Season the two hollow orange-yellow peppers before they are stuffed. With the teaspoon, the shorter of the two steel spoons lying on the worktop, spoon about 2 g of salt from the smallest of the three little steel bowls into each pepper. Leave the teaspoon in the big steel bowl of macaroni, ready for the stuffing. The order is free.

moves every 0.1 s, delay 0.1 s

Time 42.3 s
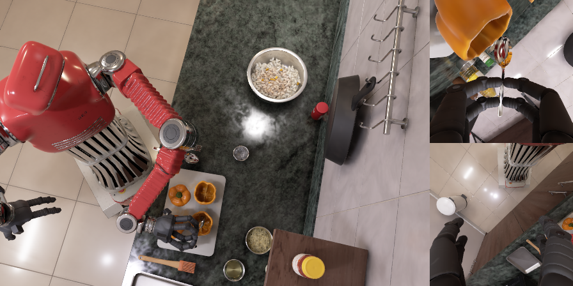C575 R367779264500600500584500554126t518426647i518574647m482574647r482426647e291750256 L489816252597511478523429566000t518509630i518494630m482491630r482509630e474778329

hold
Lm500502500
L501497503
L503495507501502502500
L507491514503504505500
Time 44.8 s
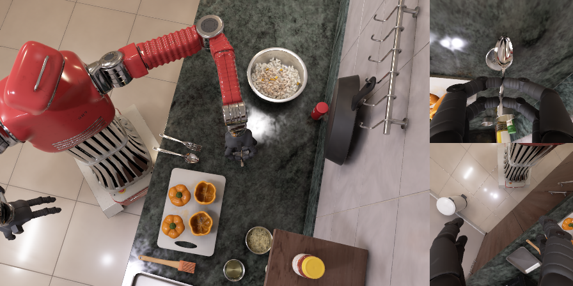C575 R367778264500600500584500554126t518426647i518574647m482574647r482426647e291750256 L527829325514592465599488508000t518510630i518493630m482490630r482509630e498788424

hold
hold
hold
hold
L500495499494501500500
L501492498486501501500
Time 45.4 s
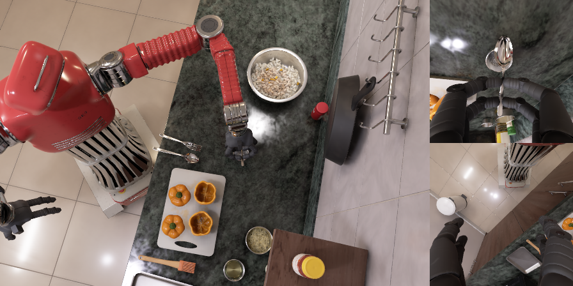C575 R367779264500600500584500554126t518426647i518574647m482574647r482426647e291750256 L527829325515592463599488508000t518510630i518493630m482490630r482509630e498788425

L501489499478501502500
L501488499474501502500
L501488499471501502500
L501489499470501502500
L501492501470502502500
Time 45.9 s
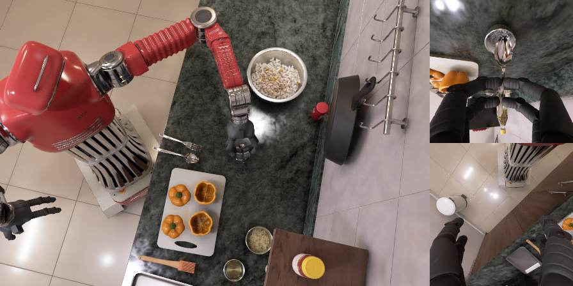C575 R367778264500600500584500554126t518426647i518574647m482574647r482426647e291750256 L528823322511566426599495511000t518510630i518493630m482490630r482509630e490797441

L501494502470502501500e480523526
L502499503473501501500
L502502503477501500500
L501508504484501500500
L501512504489500500500
